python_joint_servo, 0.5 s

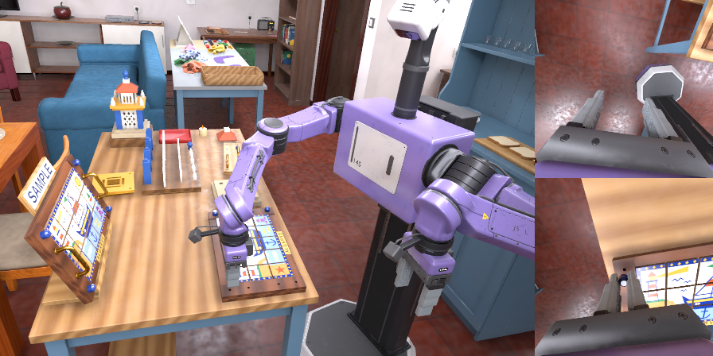R joints 88 -5 81 47 -56 -98 -84, 586 48 61, 0 0 -100, -26 -97 0, 16. L joints 129 98 66 134 -35 -132 -110, 341 364 192, 0 0 -100, -27 -96 0, 67. Torso joints 716. Base. Camera 891 688 733, -45 -75 -48, -87 48 6
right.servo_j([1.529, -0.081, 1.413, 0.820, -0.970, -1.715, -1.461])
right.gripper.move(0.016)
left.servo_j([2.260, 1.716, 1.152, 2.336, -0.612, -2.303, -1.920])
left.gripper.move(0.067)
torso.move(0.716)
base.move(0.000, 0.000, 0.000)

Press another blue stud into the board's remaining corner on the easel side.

right.servo_j([1.511, -0.090, 1.404, 0.784, -0.981, -1.696, -1.486])
right.gripper.move(0.000)
left.servo_j([2.260, 1.717, 1.153, 2.337, -0.611, -2.304, -1.920])
